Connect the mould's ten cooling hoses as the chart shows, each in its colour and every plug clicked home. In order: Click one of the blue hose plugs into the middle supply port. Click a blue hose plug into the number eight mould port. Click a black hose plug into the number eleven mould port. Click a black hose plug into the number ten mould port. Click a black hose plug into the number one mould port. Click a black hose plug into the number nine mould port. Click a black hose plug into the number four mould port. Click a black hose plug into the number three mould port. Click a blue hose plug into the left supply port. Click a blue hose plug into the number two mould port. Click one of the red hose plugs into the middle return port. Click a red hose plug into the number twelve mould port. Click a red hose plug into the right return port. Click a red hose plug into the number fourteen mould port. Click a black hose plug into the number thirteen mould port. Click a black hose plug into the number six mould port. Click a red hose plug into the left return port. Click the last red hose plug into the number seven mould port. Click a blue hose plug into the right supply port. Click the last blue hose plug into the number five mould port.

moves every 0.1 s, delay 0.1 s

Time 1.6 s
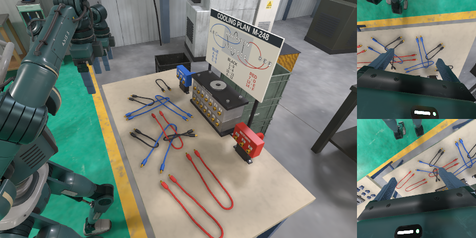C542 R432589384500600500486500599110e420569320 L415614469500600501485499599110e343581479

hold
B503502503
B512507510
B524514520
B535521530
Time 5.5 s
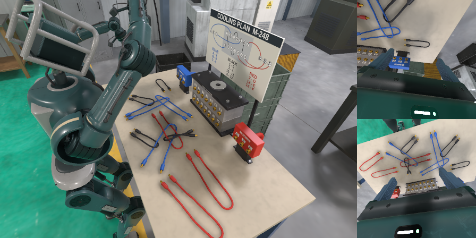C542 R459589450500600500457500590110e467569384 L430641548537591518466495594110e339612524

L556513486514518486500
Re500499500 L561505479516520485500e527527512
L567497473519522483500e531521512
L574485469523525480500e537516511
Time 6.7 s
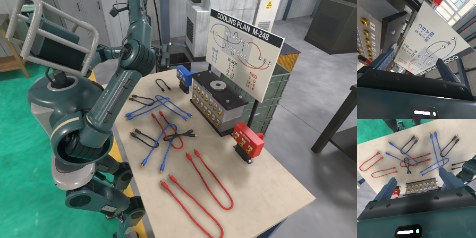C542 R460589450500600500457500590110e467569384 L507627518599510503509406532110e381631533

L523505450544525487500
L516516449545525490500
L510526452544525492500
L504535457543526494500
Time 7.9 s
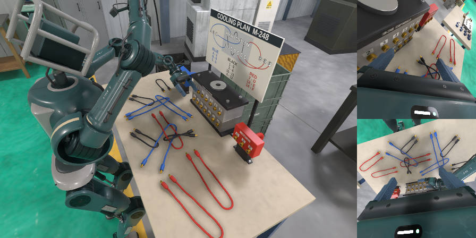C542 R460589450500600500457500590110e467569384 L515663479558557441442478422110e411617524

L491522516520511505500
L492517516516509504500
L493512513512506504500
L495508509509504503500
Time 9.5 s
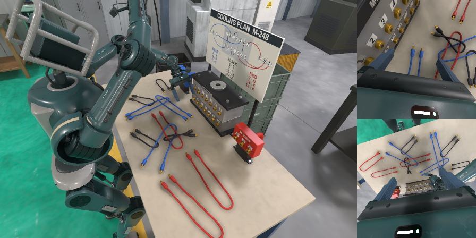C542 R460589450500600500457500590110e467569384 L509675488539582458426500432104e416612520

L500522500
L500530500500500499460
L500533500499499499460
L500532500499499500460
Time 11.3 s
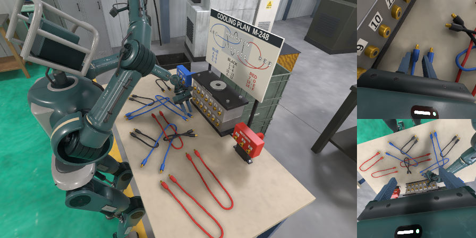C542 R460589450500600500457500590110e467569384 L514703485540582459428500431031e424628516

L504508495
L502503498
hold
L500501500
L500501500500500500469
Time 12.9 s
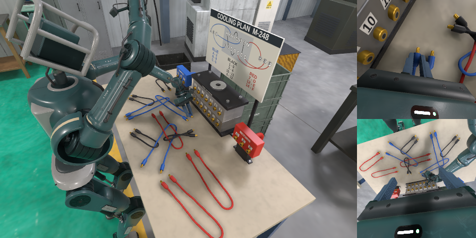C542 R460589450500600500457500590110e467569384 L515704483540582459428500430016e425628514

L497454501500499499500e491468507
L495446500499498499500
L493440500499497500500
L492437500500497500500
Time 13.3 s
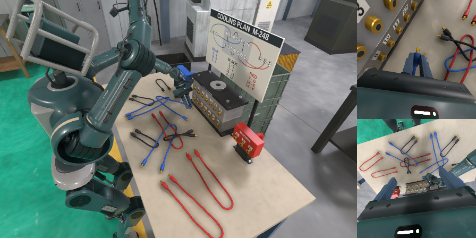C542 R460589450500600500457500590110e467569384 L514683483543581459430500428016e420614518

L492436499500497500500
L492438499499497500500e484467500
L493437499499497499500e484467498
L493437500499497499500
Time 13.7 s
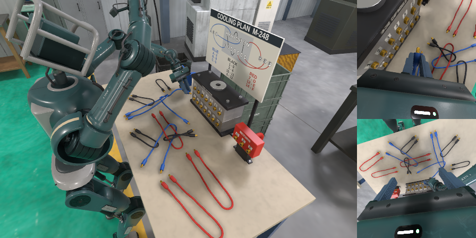C542 R460589450500600500457500590110e467569384 L510655483545580460434500425016e413599518

L493436500499497498500
L493437501498497497500
L493437501496496495500
L493437501495496494500e484481497
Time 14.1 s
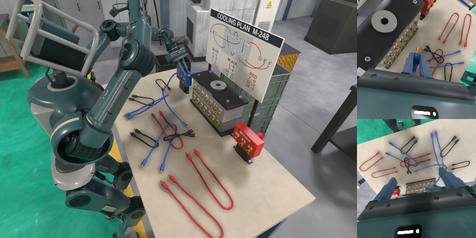C542 R460589450500600500457500590110e467569384 L507628483550577460437500422016e406590518

L493437501496495494500
L491439502496494494500
L486446505496492495500
L478456508497489496500
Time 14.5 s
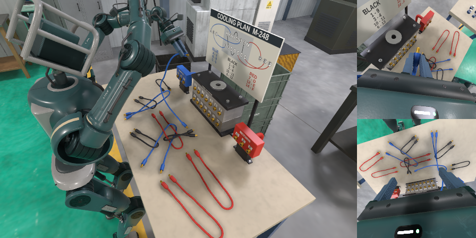C542 R460589450500600500457500590110e467569384 L504605483559570459443501418016e400584517

L466471509499484497500
L455482510499480497500e446489504
L448488510500479498500e443497505
L446488510500479499500e452508508
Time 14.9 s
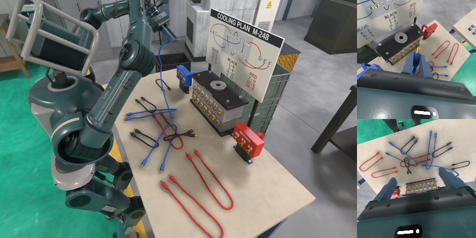C542 R460589450500600500457500590110e467569384 L487590487572564474466500406016e377579519

L452479508500480498500e466513508
L459467507500482496500e479510505
L467456505500484495500e492503501
L474454505499485496500e502496498
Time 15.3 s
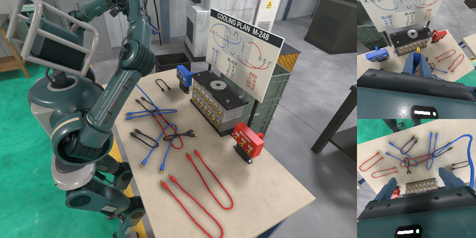C542 R460589450500600500457500590110e467569384 L469582490579561492490500401016e367583521

L482468508499487498500e506496498
L489487512500489500500e506501501
L497515517499491503500e504511507
L502538522499493504500
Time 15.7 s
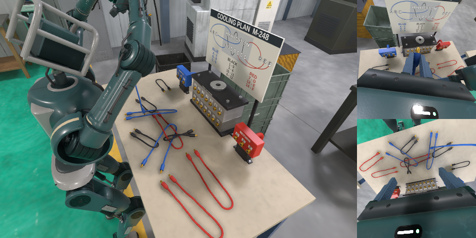C542 R460589450500600500457500590110e467569384 L460569494581558508511499401016e368584522

L505552525499495505500
L506557525499495505500
L507558525498495505500
L507557524498495505500e491524509
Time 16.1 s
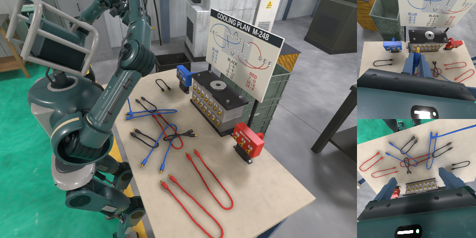C542 R460589450500600500457500590110e467569384 L462591505576564514519499402016e365596528

L506558525499496505500e491522507
L506559525499496505500e493522506
L506559525498495505500e495520505
L507558524498495505500
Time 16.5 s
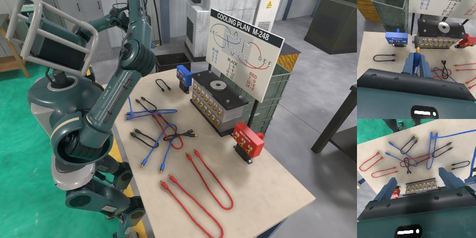C542 R459589450500600500457500590110e467569384 L465614514570569517525498403016e362603530

L507558524499495504500
L506558525499495504500
L506557524498495504500
L507558524498495505500
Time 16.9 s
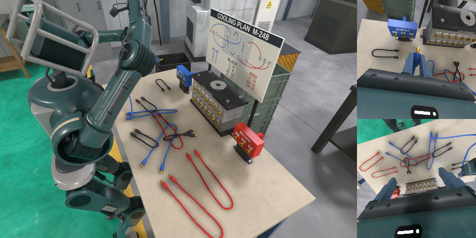C542 R460589450500600500457500590110e467569384 L468639525564574521533498405016e362611531

L507558524499495505500e512504502
L507557524499495504500
L508553523499496504500
L510550522498496504500
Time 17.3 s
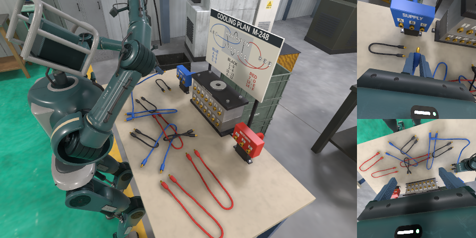C542 R460589450500600500457500590110e467569384 L471664535557579524540499408016e366614533

L515538519499497503500
L519527516
L522517513500499501500
L524510512e528498498
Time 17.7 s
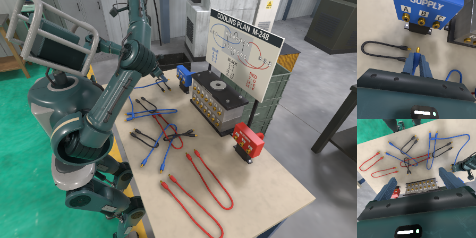C542 R460589450500600500457500590110e467569384 L477683545552582525543500410016e379617533

L524506510e526497497
L521505509e522500497
L514504507e514502498
L509502504e509499498
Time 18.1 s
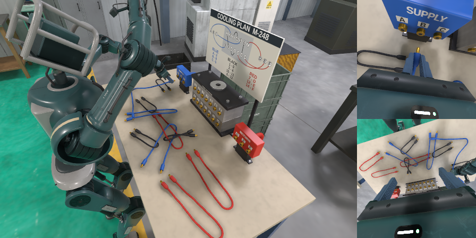C542 R460589450500600500457500590110e467569384 L487685549552582525544500410016e389616532

Le504499499
hold
hold
L500500500
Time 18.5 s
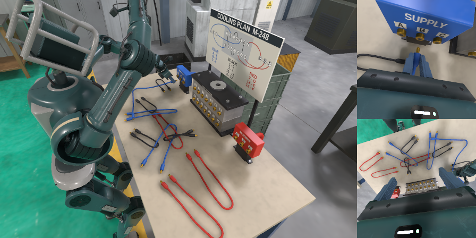C542 R460589450500600500457500590110e467569384 L488686550552582525544500410016e390616532

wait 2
L503499502
L505498503
L508498504
L509498505
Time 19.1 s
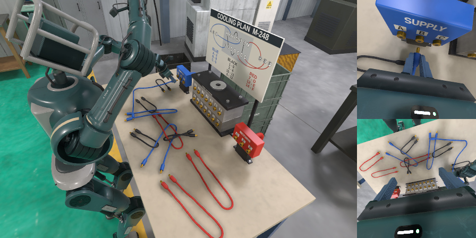C542 R460589450500600500457500590110e467569384 L490685551552582525544500410016e392616531

L509499505
L508500504
L508500504
L509499504
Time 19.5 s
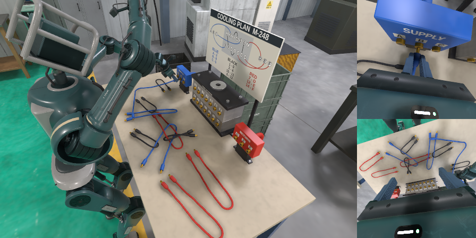C542 R460589450500600500457500590110e467569384 L493685553552582525544500410016e395617531

L509500504
L510501505
L509501504500500499500
L509501505
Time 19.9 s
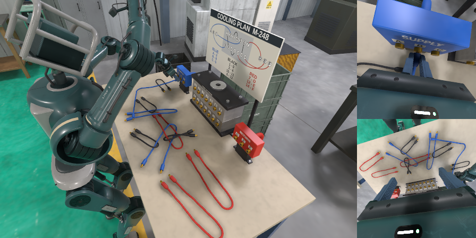C542 R459589449500600501457500590110e467569384 L496685554552582525544500410016e398618530

L507501504
hold
hold
L502501501
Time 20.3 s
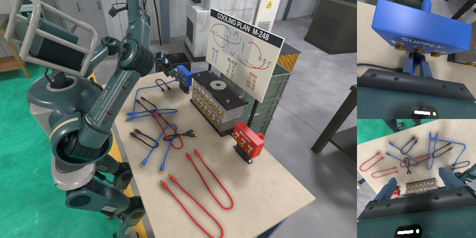C542 R459589449500600501457500590110e467569384 L496685554551582525544500410016e399618529

L499501499
L498501499
hold
hold
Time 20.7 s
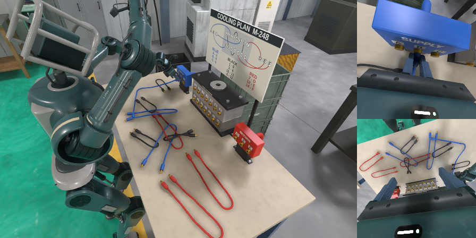C542 R460589450500600500457500590110e467569384 L496685554552581526544500410016e397617530

L499500499499500501515
L499500499499500501512
L499500499500500500500
hold
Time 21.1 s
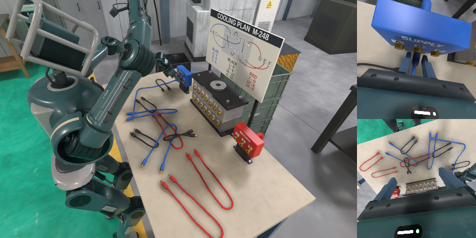C542 R460589450500600500457500590110e467569384 L496685554552582525544500410028e397617530

L499498500
L497495499
L492490497
L486484494
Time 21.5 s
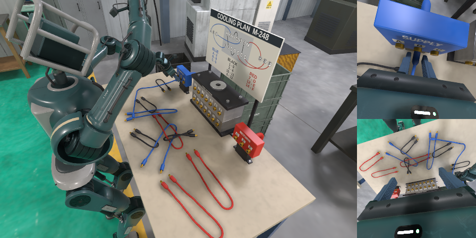C542 R460589450500600500457500590110e467569384 L495683553552581525544500410028e396617530

L481479491500502500500
L476478486500504500500e471489504
L474481480500510500503
L474487472500517501500
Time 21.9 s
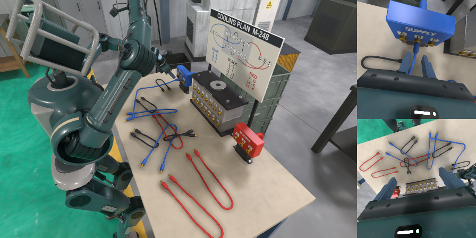C542 R460589450500600500457500590110e467569384 L486675548554581523540499408028e387613532

L475496464500523501500
L475502456500528501500
L475505451500531501500
L475506447499531500500
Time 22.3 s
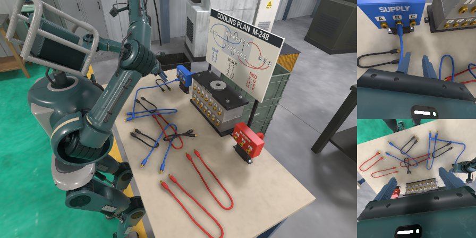C542 R460589450500600500457500590110e467569384 L474674529558582500500501400031e370616533

L475506445499530500500
L474506444499530501500
L474505444500529501500e491502499
L473504442500530501500e497498499
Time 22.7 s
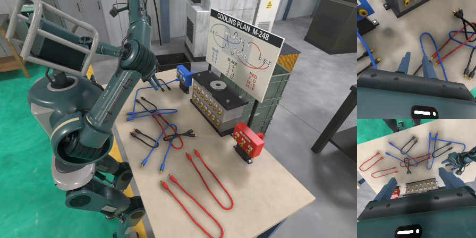C542 R460589450500600500457500590110e467569384 L465676508553582479463500407031e364619533

L474504443499531501500e503499500
L475505444499532501500
L478506449499532501500
L482506458500529501500
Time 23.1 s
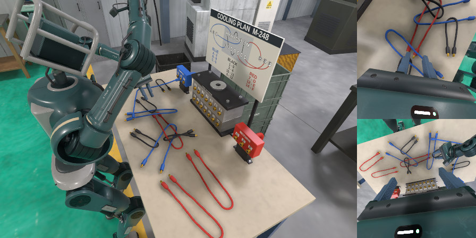C542 R460589450500600500457500590110e467569384 L453678482536582456422500437031e366618533

L487505469500524500500
L491504480499516500500
L496503490499508500500
hold
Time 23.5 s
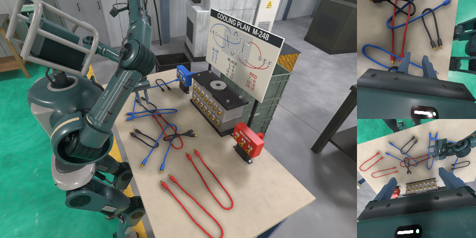C542 R460589450500600500457500590110e467569384 L449679472524582448409500459031e372618533

L500500500500501500500
hold
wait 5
L500500501
hold
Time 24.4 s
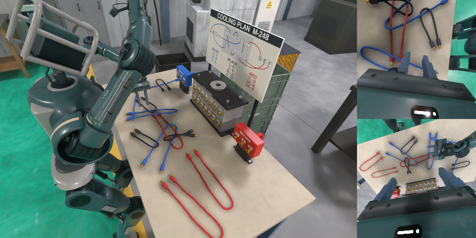C542 R460589450500600500457500590110e467569384 L449679472523582448409500460031e372618533

hold
hold
B500502500
B499507500
B499515500
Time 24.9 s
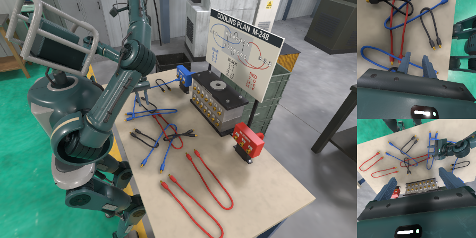C542 R459589450500600501457500590110e467569385 L449679473523582448409500459031e372618534

B500523500
B500529500
L500501501 B500531500
B500532500
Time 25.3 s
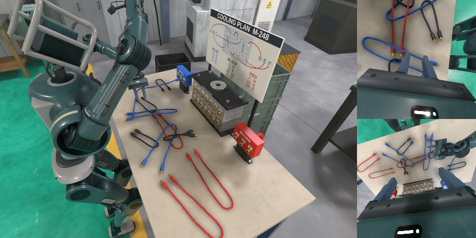C542 R454589461500600500457500590110e461569395 L444680484523582448409500460031e366618545

B500530500
B499526500
B499520500
B500512500
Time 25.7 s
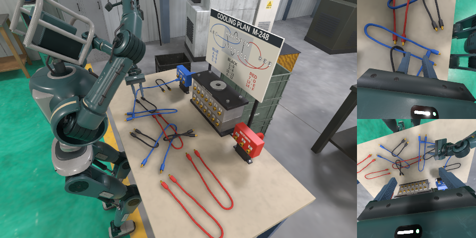C542 R449589471500600500457500590110e456569406 L439680494523582448409500460031e361618555

B500505500
hold
hold
hold
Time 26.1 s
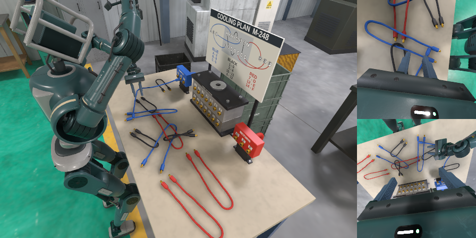C542 R448589472500600500457500590110e456569407 L438680495523582448409500459031e361618556

hold
hold
hold
L497503498500502500500
L493507496501505500500
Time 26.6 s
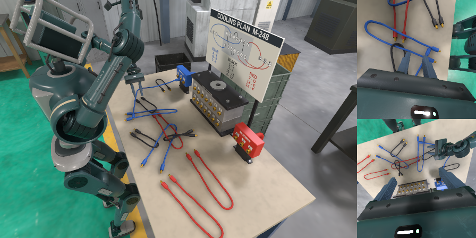C542 R448589472500600500457500590110e456569407 L438680495523582448408500460031e361619556

L487514492502509501500
L482520488503512501500
L480523485503513501500
L480522486503513501500
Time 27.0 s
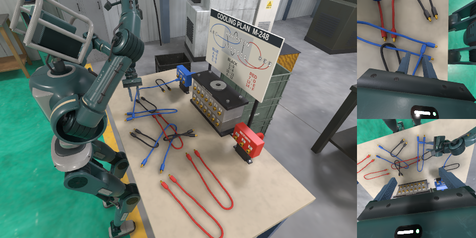C542 R448589472500600500457500590110e456569407 L431688490513584448403500476031e363620556

L485516490503510501500
L490510494502507500500
L496505498501503500500
hold
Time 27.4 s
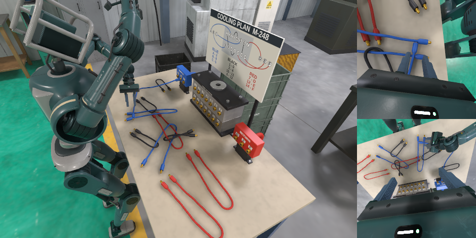C542 R448589472500600500457500590110e456569407 L426693487507586450401500486031e366621556

L500500500
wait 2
L501503498
L502506495
L503511491
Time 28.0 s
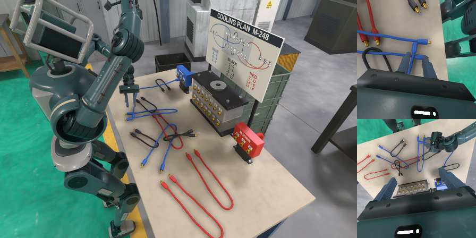C542 R448589472500600500457500590110e456569407 L427694486507586450401500486031e367622556

L505514489e518501499
L505517488499499500500e520502498
L504517488
L502516489
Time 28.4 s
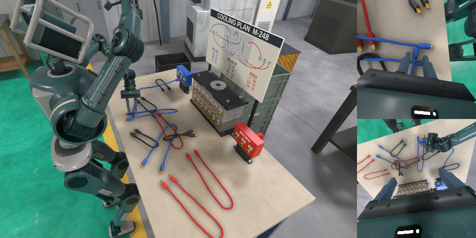C542 R448589472500600500457500590110e456569407 L429701481507586449401500485031e375623555

L502514491
L501510494
L501507496
L500503498
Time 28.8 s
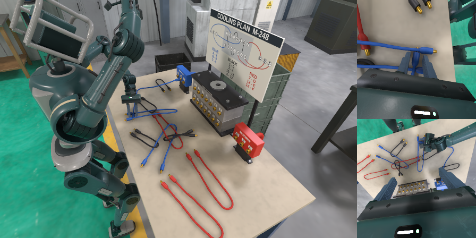C542 R448589472500600500457500590110e456569407 L429706478507586449401500485031e379625555

hold
hold
L500500500500500500469
hold
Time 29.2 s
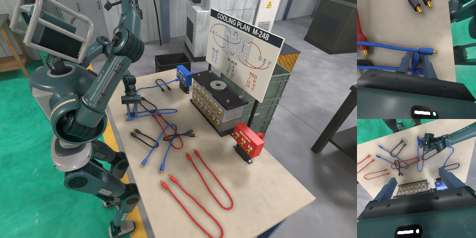C542 R448589472500600500457500590110e456569407 L429706478507586450401500485031e380626554

hold
hold
hold
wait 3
L499496501
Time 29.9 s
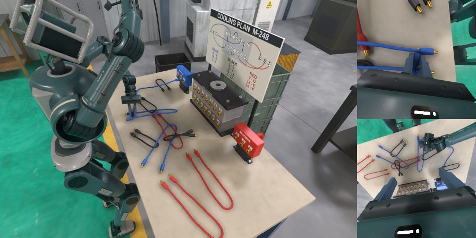C542 R448589472500600500457500590110e456569407 L429706478507586450401500485016e380626554

L499491504
L497485509
L495481515
L495476520500497500500
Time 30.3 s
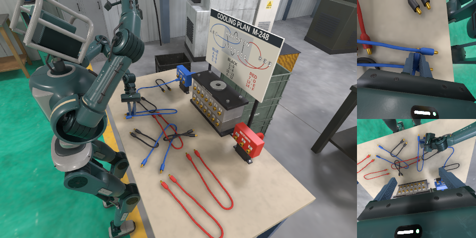C542 R448589472500600500457500590110e456569407 L429703480508586449401500485016e376624555

L498472521500494500500
L504466518499489500500
L511463512499485500500
L518461508499480500500
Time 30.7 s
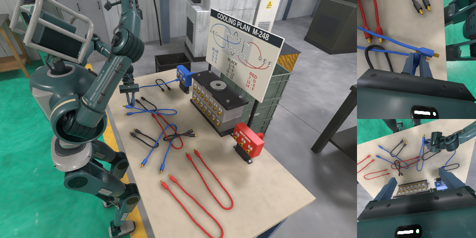C542 R448589472500600500457500590110e456569407 L428690488513585449403500476016e363621556

L524462506498477499500e495487498
L530469506497475498500
L533479505498475498500
L536488505498475498500
